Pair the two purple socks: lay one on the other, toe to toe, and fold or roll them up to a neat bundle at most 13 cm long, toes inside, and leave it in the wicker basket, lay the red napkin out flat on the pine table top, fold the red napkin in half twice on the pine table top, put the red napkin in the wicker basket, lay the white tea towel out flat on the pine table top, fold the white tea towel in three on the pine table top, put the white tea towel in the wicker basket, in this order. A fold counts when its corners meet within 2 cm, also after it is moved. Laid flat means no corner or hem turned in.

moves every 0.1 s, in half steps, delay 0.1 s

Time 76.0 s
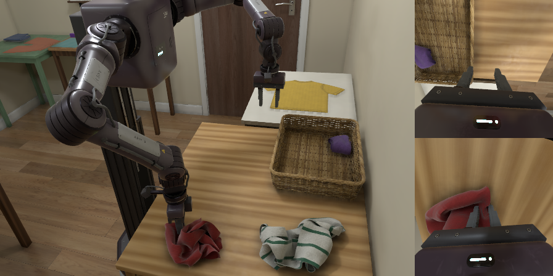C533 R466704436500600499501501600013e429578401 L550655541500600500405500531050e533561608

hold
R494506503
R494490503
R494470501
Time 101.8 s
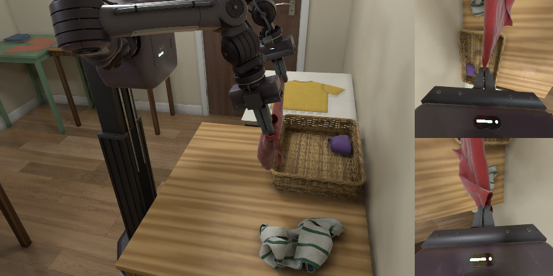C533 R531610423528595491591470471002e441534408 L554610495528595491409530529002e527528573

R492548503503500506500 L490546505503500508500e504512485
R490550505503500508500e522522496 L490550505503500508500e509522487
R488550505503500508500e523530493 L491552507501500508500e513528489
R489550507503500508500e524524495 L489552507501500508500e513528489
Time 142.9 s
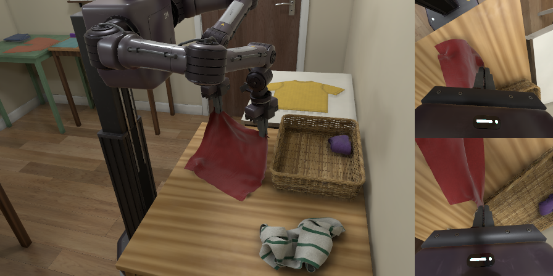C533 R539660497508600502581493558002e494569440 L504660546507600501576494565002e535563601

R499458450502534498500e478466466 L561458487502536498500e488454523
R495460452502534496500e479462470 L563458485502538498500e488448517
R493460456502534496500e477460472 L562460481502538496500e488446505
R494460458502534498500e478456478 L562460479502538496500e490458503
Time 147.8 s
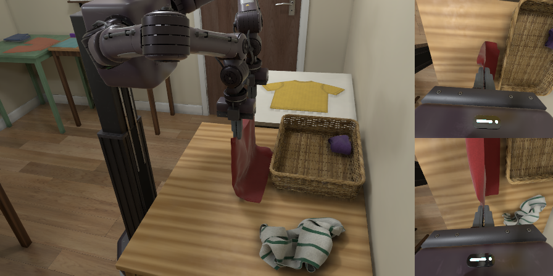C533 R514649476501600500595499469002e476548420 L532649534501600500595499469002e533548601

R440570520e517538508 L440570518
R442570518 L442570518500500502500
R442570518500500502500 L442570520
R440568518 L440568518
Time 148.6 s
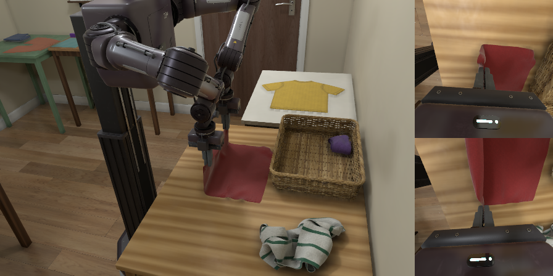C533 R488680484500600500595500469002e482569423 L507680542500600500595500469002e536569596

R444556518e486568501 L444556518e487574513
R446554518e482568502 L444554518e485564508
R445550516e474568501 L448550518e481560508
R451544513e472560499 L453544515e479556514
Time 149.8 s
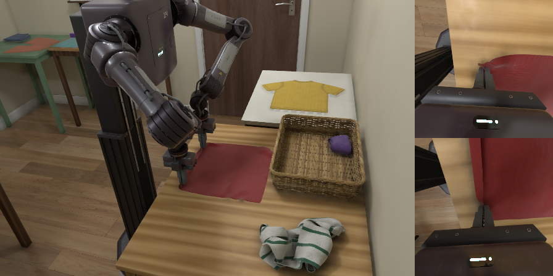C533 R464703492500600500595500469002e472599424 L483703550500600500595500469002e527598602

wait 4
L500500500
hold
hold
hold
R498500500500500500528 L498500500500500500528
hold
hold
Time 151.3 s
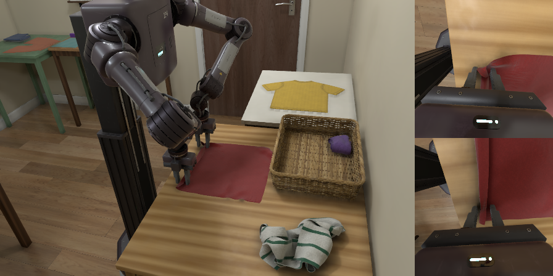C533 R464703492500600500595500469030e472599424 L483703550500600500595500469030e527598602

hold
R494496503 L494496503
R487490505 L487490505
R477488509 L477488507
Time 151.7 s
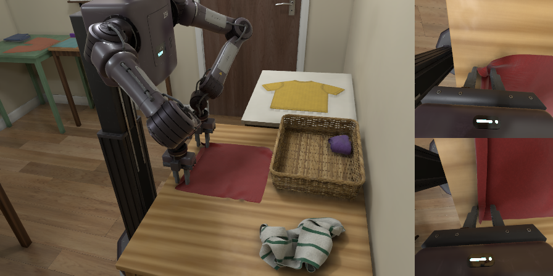C533 R463703492500600500595500469030e472599424 L482703550500600500595500469030e527598602

R469492509 L467492510
R465498510 L465500512
R469506509 L469506509
R475512509 L475510507
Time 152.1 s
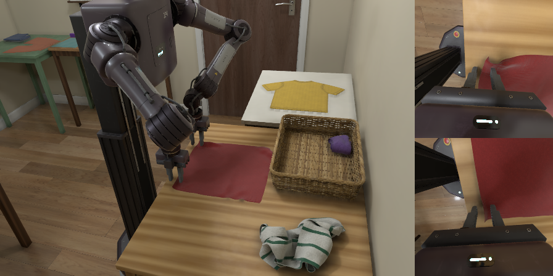C533 R457702494500600500595500469030e471601424 L476702552500600500595500469030e526600602

R483516506 L481514506e488516505
R488510503e486512498 L488510503e487514513
R492498503e481510492 L494500503e490510515
R496484500e487502489 L498484502e494502515
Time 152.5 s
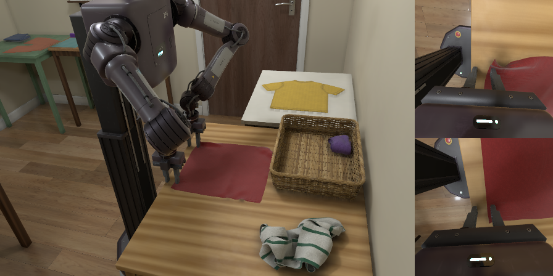C533 R454704495500600500595500469030e469605425 L473704553500600500595500469030e524603603

R502466498 L502466500
R513452495 L512452495
R527444491 L527444489
R541444488500500500503 L541444488500500500503
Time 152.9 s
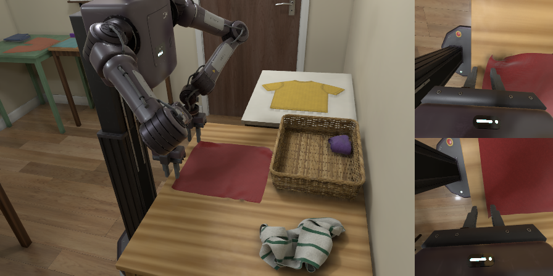C533 R456696495500600500595500469030e467604423 L474696553500600500595500469030e524602606

R549448485 L549448485
R543458485500500500507 L543458487502500500507
R527474491 L527472491
R512486497 L512484495500500498500
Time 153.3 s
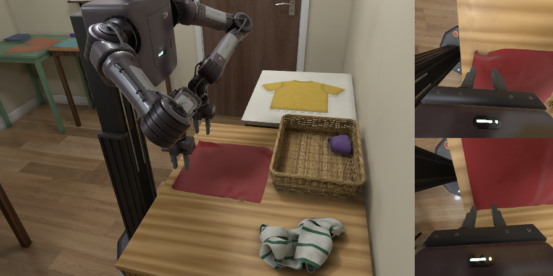C533 R466686492500600501595500469037e469596420 L484686550499600500595501469037e527595606

R502494500
L498500500500500500500
hold
hold
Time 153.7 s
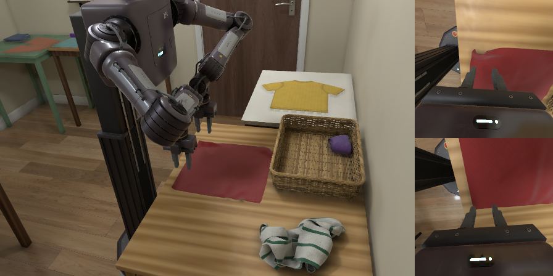C533 R466684491500600500595500469037e470595420 L485685549500600500595500469037e528594606

hold
hold
R500502498500500500505 L520500482500500500505
R504506496500500500513 L546500461500500500514
R505510493e500494500 L563498445
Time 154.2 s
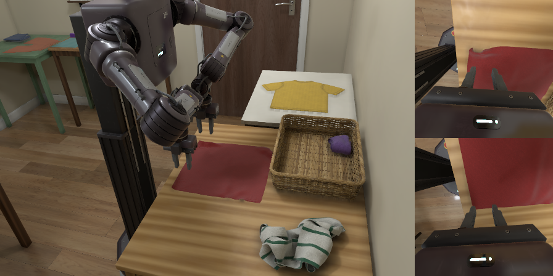C533 R467685491500600500595500469037e470595420 L489685546500600500595500469037e528593605

R507510493500500498522 L572498436500500500522
R507510493 L573498434
R503510494500500500515 L573498434500500498511
R503510494 L571500432
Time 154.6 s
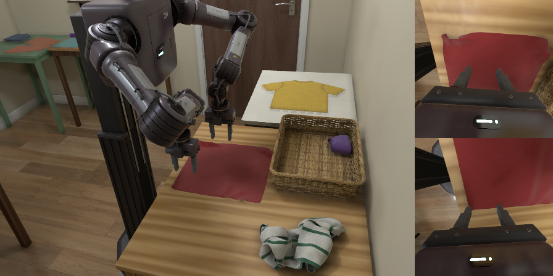C533 R469687489501600500595499469065e469594419 L505685532500600500595500469065e532591597

R505512493500500500506 L567502431500500500506
R507514493 L555510428
R509516493500500500504 L538520422498500500504
R510518495 L519530415
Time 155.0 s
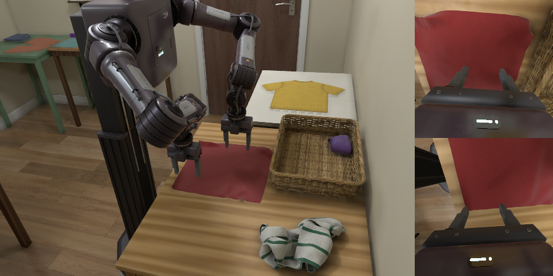C533 R470691488500600500595500469076e467594418 L519687516499600501595501469076e533590585

R510520495500500500503 L507536415500500498503
R510524495 L502538421
R506524497 L501538436
R504526500 L502534460
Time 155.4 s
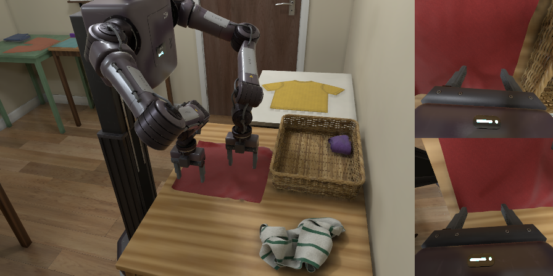C533 R473696486500600500595500469079e466595418 L521695498500600501595501469079e530595566

R502530502 L500532482
R500530504 L500530496
R498526502 L500528502
R498520500 L498520504
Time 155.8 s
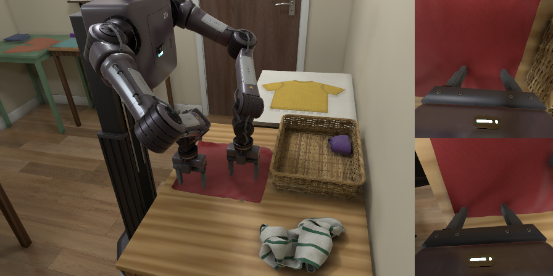C533 R473702486500600500595500469079e466598419 L521702494500600501595500469079e526598559

R498512500 L498512500
R495504494 L493504493
R491504487e493492491 L489504487
R484504478e489488487 L486504481
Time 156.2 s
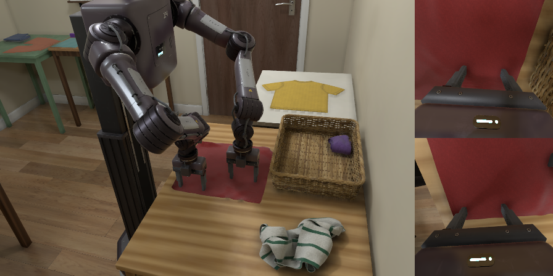C533 R473704485500600501595500469079e465599419 L520704493500600500595500469079e525600558

R481504474 L481504476
R481504470 L479504474
R481504470 L479504474
R481504472 L479504474
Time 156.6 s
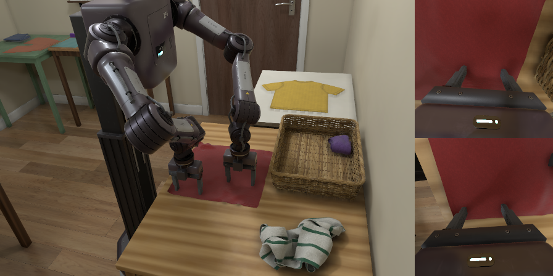C533 R469704480500600501595500469079e461596415 L517704488500600501595500469079e523600553

R481504472 L481504474
R481504472 L481504476
R481504472 L481504476
R481504472 L479504476
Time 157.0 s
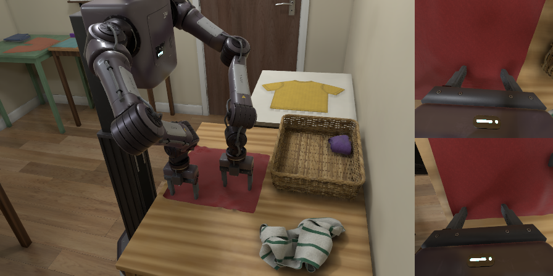C533 R466704474500600501595500469079e455593411 L514704482500600500595500469079e519601548

R481504472e458494482 L479504476
R481504474e458496484 L481504476
R481504476 L482504478
R488504481 L486504485
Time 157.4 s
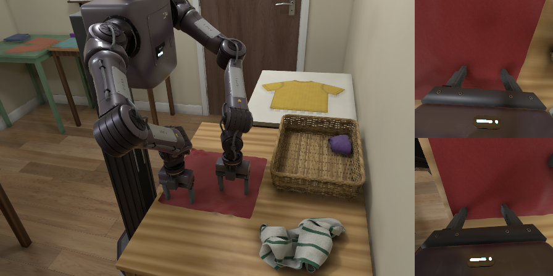C533 R462704469500600501595500469079e447591407 L510704476500600500595500469079e515601542

R493504489 L491504493
R495504494
L496504500
hold
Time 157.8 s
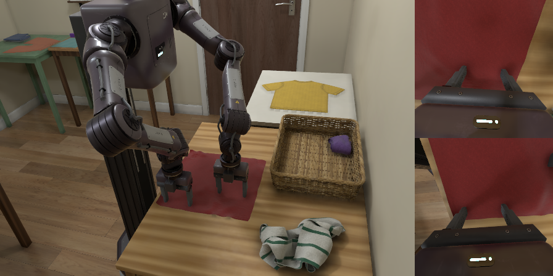C533 R461704467500600501595500469079e444590406 L509704474500600500595500469079e513601540

hold
L498504502
R498502498 L498500502
R498488498 L498488502
R498472498498500500497 L498472504500500500497
R504460500 L498460516498494500500
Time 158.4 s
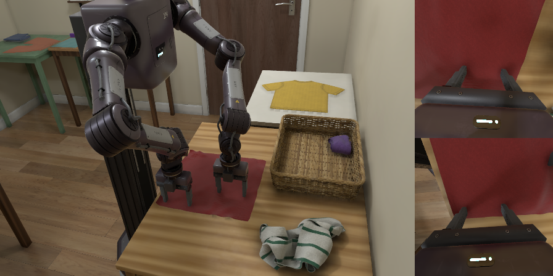C533 R461703466500600500595500469079e444589405 L508703474500600500595500469079e514601540

R510460499500500500492 L498458534498488500492
R520466496 L498466557500480500500
R525476489500502500493 L496476575502474500493
R531482487 L495482583500470500500
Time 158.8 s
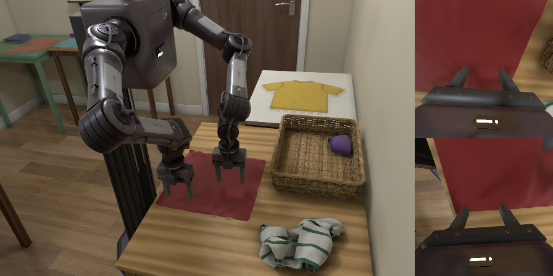C533 R464695465500600501595500469065e442585404 L508695483500600500598500481065e521599549

R533484486500500500493 L493486587500468500493e531498579
R533484486 L494486591500466500500e532480573
R533486486498502500493 L494484591500466500493e530474571
R533486486 L494486591500466502500e520484576
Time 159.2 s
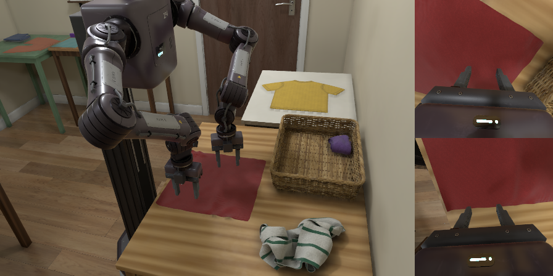C533 R472691461500600501595500468051e443583403 L507691502501600500600499506051e528598566

R533484486500500500494 L495486589502466502494
R531484487500500500500 L495486585502468500500
R527486487 L494488575500472500500
R519490492 L494492557500480500500
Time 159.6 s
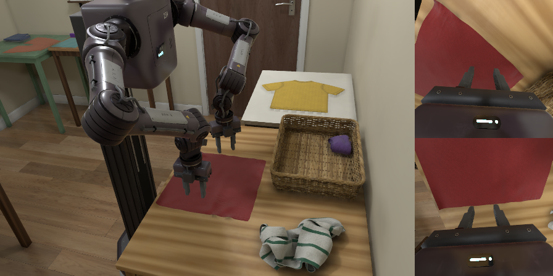C533 R479688458500600500595500468044e445581403 L506688521500600500595500530044e532595583

R512494497 L498494536500486500500
R506498497 L498496516500476500500
R500500500500502500497 L498498504500458500497e502494498
L498500502502436500500e505492493
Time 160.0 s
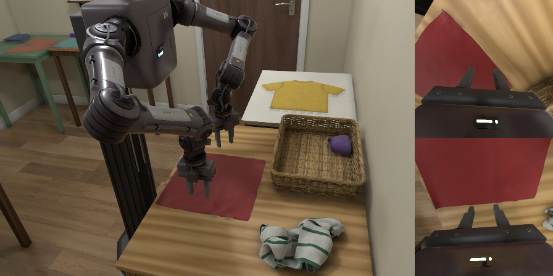C533 R481687457500600500595500467044e445580403 L506687527500600500588500548044e531595593

L500500500500420500500
R498498502 L498500502500412500500e500500500
L498500504500410500500e502496498
L500498502500410500500
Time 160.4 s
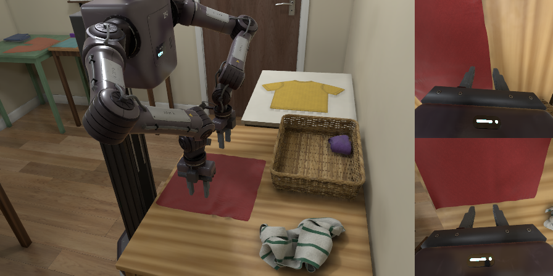C533 R481687457500600500594500467041e445580403 L506687527500600500545500589041e531594592

L500500500500410500500e502498498
L498500502500410500500
L498498502500410500500e502496498
L498498502500410500500e504492496
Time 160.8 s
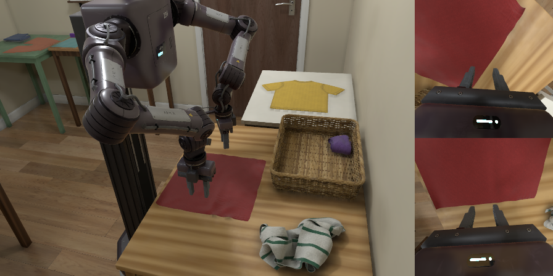C533 R481687457500600500594500467041e445580403 L506687527500600500477500597041e531595592

L500500502500410500500
L498500502500410500500e502498498
L498500502500412500500e504494496
L498498500500428500500
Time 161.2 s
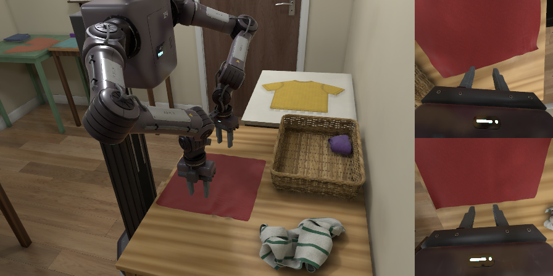C533 R481687457500600500594500467041e445580403 L506687527500600500421500561041e531594592

L498500502500450500500
L500500502500474500500
hold
L498498502
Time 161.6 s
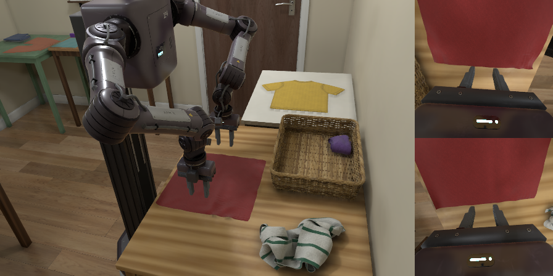C533 R481687457500600500594500467041e445580403 L506687527500600500405500533041e531595592

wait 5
L498498504
hold
hold
hold
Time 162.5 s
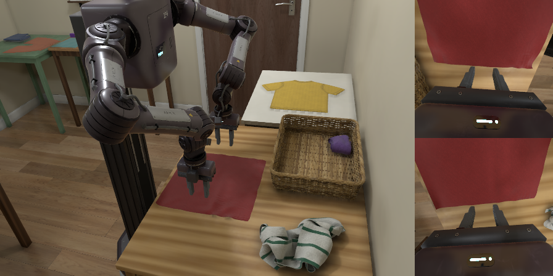C533 R481687457500600500594500467041e445580403 L506687528500600500406500533041e531595593

L471514509
L441530516
L420540523
L412542525e481538494
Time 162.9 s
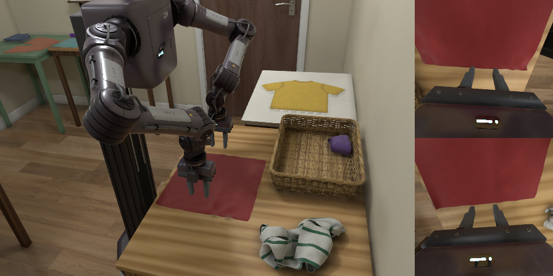C533 R481687457500600500594500467041e445580403 L498692530500600500406500533041e529598593

L420542527e481534496
L432540525e482532500
L448532524e485524506
L462524522e487516509
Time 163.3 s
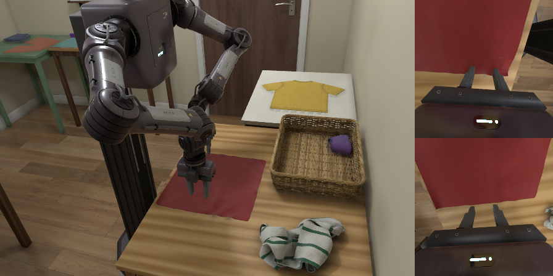C533 R481687457500600500594500467041e445580403 L481701535500600500406500533041e525606592

L470516523e491510511
L472510523e493508511
L480506516e495504509
L487506509e496502504
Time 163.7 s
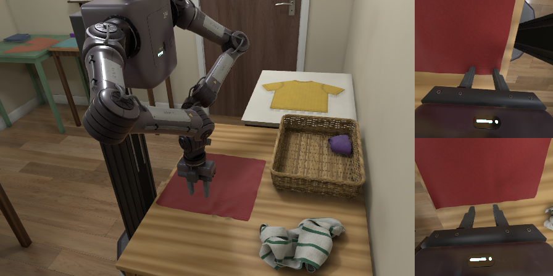C533 R481687457500600500594500467041e446580403 L475704540500600500406500533041e522609594

L493504507e500500502
L497498506
L502482504
L510464497
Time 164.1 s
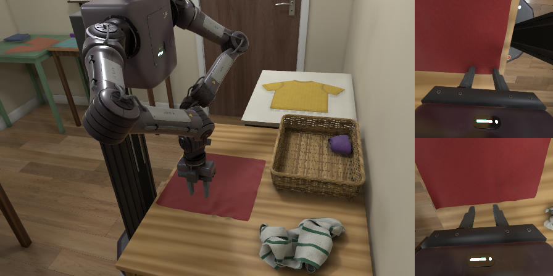C533 R481687457500600500594500467041e446580403 L474704541500600500406500533041e522609594

L525458489
L546458483
L570466474
L587474469
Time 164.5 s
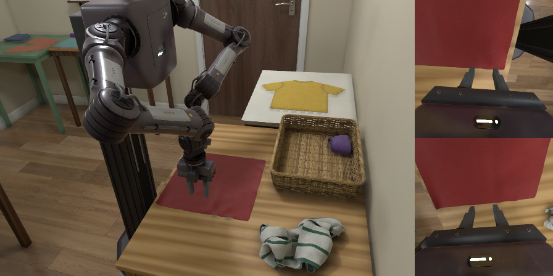C533 R481687457500600500594500467041e446580403 L482695537500600500406500533041e525605594

L593480468e522462498
L585482469e519466494
L564484475e513476495
L541490486
